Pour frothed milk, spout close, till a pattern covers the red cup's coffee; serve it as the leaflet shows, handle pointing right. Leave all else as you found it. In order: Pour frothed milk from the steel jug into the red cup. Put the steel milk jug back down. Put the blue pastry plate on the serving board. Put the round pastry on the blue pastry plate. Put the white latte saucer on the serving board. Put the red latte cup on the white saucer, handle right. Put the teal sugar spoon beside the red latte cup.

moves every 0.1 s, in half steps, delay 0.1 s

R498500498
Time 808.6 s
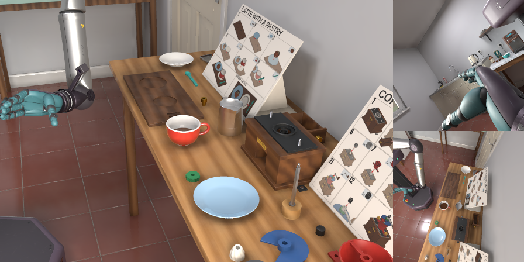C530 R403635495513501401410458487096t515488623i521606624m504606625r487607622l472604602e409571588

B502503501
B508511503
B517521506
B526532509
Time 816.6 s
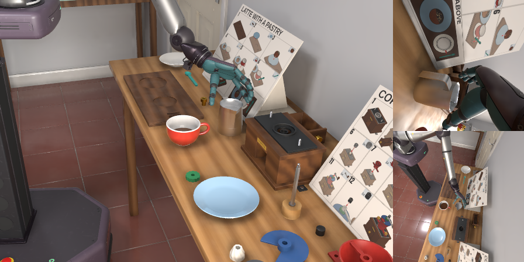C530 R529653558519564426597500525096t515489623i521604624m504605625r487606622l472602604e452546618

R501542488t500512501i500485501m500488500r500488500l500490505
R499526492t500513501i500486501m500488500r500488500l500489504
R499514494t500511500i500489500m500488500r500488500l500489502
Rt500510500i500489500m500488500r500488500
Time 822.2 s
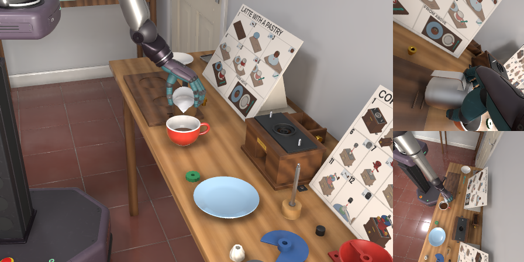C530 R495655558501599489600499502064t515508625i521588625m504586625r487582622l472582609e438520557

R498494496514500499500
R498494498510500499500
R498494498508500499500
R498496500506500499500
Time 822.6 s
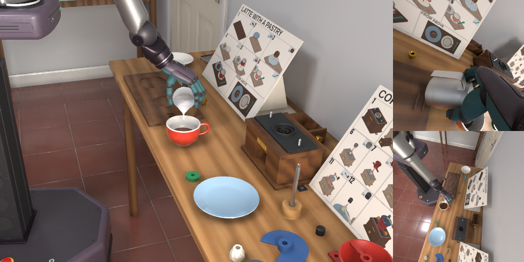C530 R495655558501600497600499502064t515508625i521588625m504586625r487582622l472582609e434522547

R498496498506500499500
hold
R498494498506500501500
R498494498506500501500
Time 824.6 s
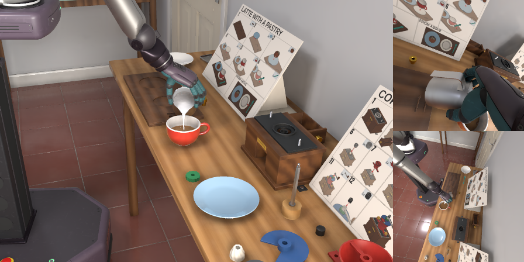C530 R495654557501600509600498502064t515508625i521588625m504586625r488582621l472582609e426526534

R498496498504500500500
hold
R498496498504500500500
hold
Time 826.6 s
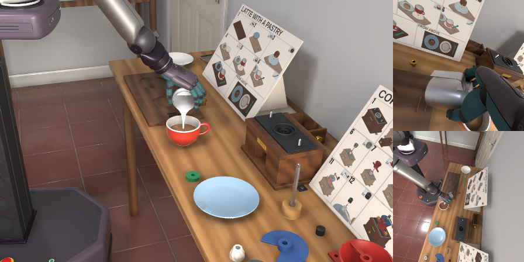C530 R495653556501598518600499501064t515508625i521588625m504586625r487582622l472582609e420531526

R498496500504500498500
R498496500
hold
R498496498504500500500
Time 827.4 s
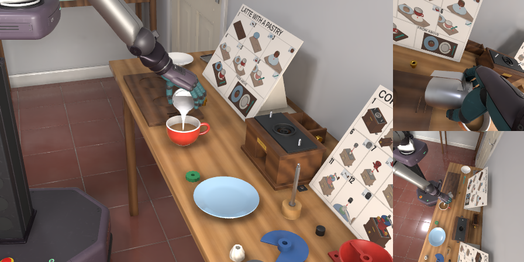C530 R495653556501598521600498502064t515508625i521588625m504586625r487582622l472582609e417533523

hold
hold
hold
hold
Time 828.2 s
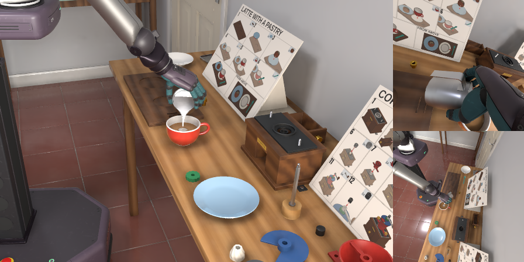C530 R495653556501598521600499501064t515508625i521588625m504586625r487582622l472582609e417533522

hold
hold
hold
R498498502
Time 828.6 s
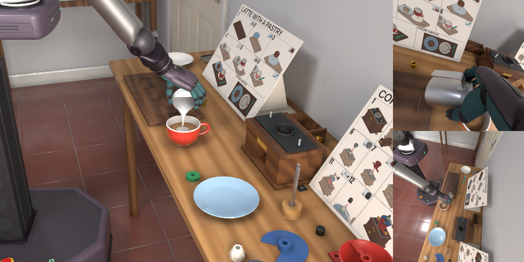C530 R495653556501598521600499501064t515508625i521588625m504586625r487582622l472582609e417533522

hold
hold
R498496502
hold
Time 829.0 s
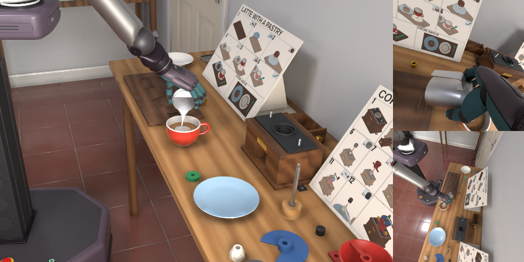C530 R495653556501598521600499501064t515508625i521588625m504586625r487582622l472582609e417533522

R498496502502500498500
R498496500
R498496500504500500500
R498496500
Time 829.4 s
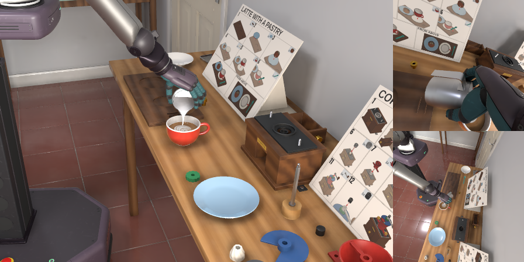C530 R495653556502598522600498501064t515508625i521588625m504586625r487582622l472582609e416534522

R498498500504500500500
hold
R498496498
R498496498504500498500
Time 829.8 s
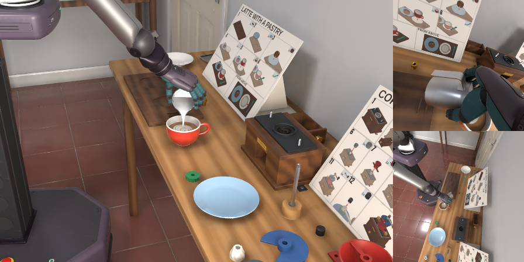C530 R495653556501597524600498501064t515508625i521588625m504586625r487582622l472582609e415535520

hold
R498496498504500500500
R498496500504500500500
R498496498t501540491r501495499
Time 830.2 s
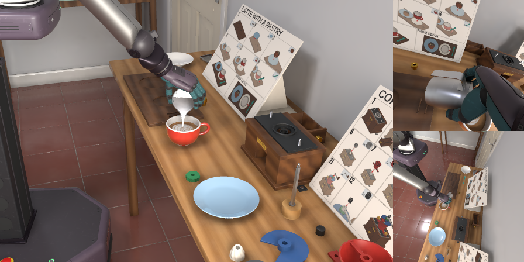C530 R495653555501597525600498501064t515508625i521588625m504586625r487582622l472582609e414536519

hold
R498496498504500500500
hold
R498498500504500500500
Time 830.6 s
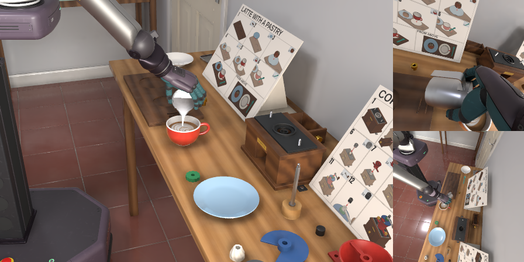C530 R495653555501596527600498501064t515508625i521588625m504586625r487582621l472582609e412537517

R498498500504500498500
hold
R498496498
R498496500504500500500
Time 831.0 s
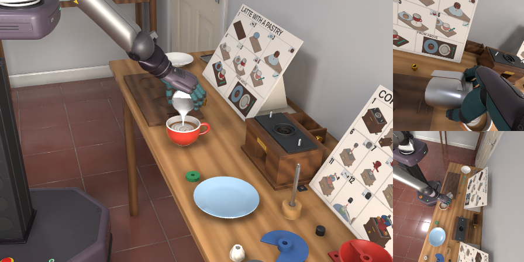C530 R495653555501596529600498501064t515508625i521588625m504586625r487582621l472582609e411539516

R498496500
R498496500504500500500
R498496498504500500500
hold
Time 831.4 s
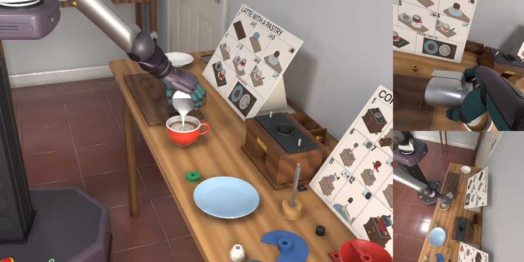C530 R495653554501595531600498501064t515508625i521588625m504586625r487582621l472582609e410540515

R498498498504500498500
R498496500504500498500
hold
R498496498504500500500
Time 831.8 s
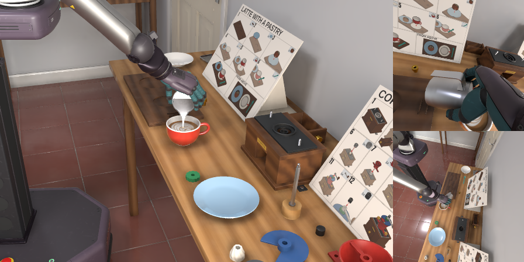C530 R495652554502594533600498501064t515508625i521588625m504586625r487582621l472582609e408543513

R498498498504500500500
R498498498506500501500
hold
R498496500504500500500
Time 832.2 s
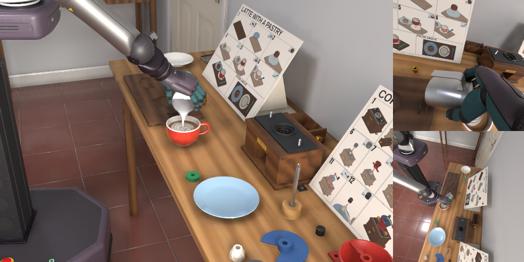C530 R495652554501594535600498501064t515508625i521588625m504586625r487582621l472582609e406544512

R498496498504500500500
hold
R498496498504500498500t500540491
R498496500504500498500
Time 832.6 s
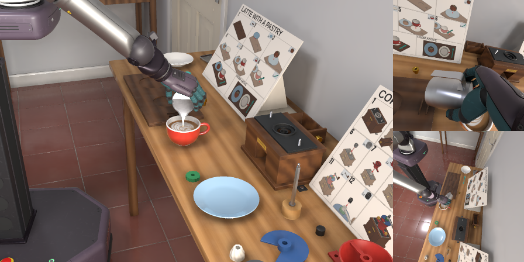C530 R495652553501593537600499501064t515508625i521588625m504586625r487582621l472582609e405546511

R498496500
R498496500504500500500
R498496500504500500500
hold
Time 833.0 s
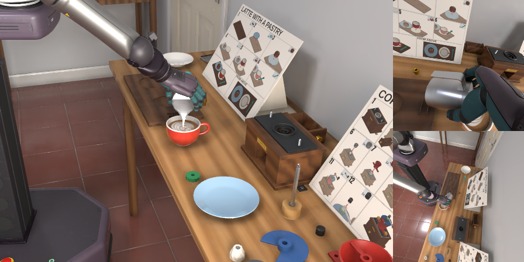C530 R495652553501592539600498501064t514508625i521588625m504586625r487582621l472582609e403548510

R498496500504500500500
R498496500
hold
R498498502
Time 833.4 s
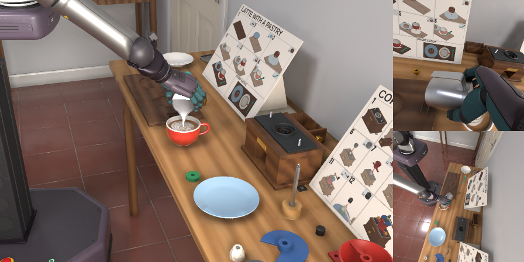C530 R495652553501591541600498501064t514508624i521588625m504586625r487582621l472582609e402549509

R497500508492500499500
R497502512482500500500t503540491
R498504520470500499500
R498506526462500501500
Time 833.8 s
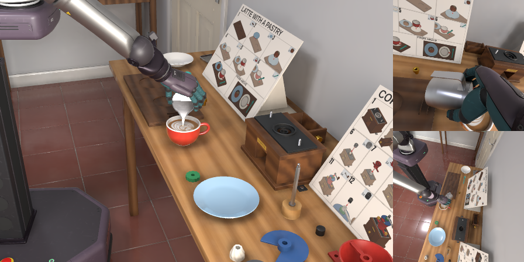C530 R494652554501593536600499501064t514508624i521588625m504586625r487582621l472582609e404547511

R497506530456500500500
R498506528454500500500
R498504524452500500500
R498504518452500500500
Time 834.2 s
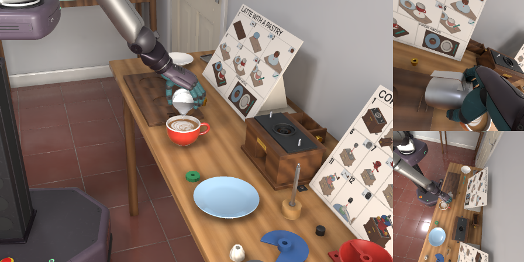C530 R494655557501599513600499501064t514508624i521588625m504586625r487582621l472582609e422530528

R501500514452500500500
R501498510456500498500
R501496506464500499500
R498496504474500500500
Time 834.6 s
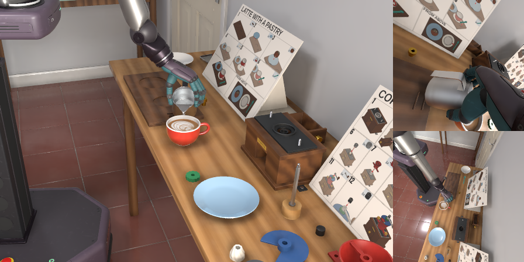C530 R495655559501599490600499502064t514508625i521588625m504586625r487582621l472582609e438520556

hold
hold
hold
hold
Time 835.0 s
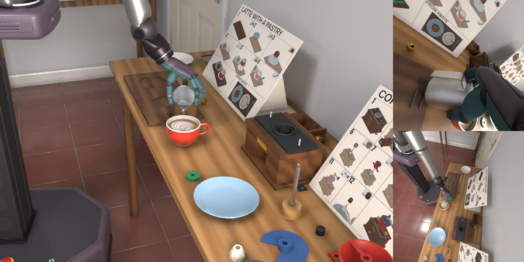C530 R495655559501598478600499502064t515508625i521588625m504586625r487582621l472582609e442519569

hold
hold
hold
hold
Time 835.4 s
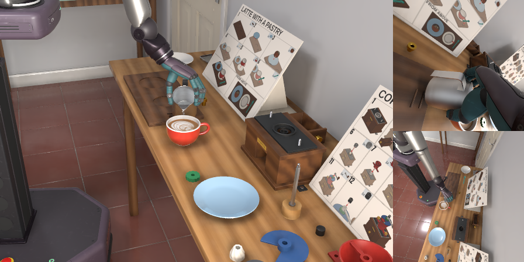C530 R495655559501598478600499502064t515508625i521588625m504586625r487582621l472582609e442519569

hold
hold
hold
R502492500498498500500
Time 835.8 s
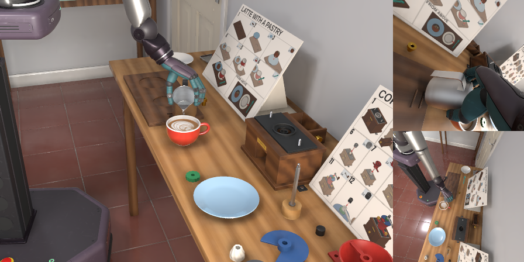C530 R495655559501598478600499502064t515508625i521588625m504586625r487582621l472582609e442519569

R508486501494498499500
R520478500488494497500
R532474501480492496500
R550472498474488496500
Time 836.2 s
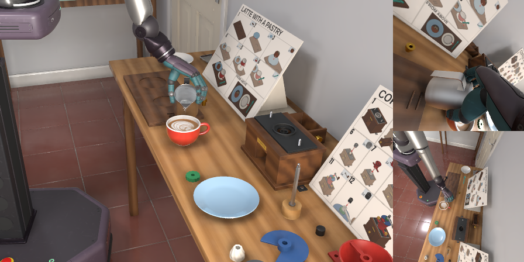C530 R496653559502597475600499504064t515508625i521588625m504586625r487582621l472582609e442519571

R568472498466486495500
R583480495462482495500
R595490494458482494500
R597508494456480494500
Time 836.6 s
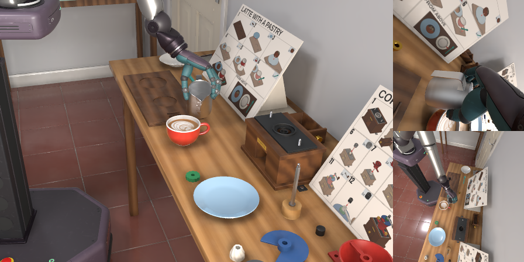C530 R508649557507590458599498512064t515508625i521588625m504586625r487582621l472582609e445520585

R593524496456480494500e540592600
R580538499460482493500
R566546498466484493500
R546550498474488496500
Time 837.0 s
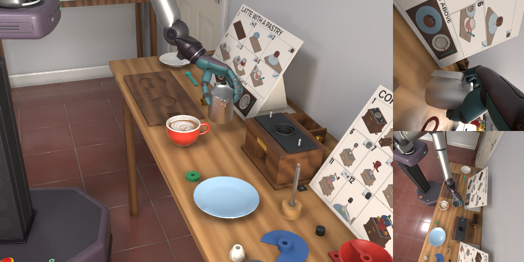C530 R524653556515578439597499523064t515508625i521588625m504586625r487582621l472582609e451533601

R530548497480490496500
R516538497
R506528497492496497500
R500516498
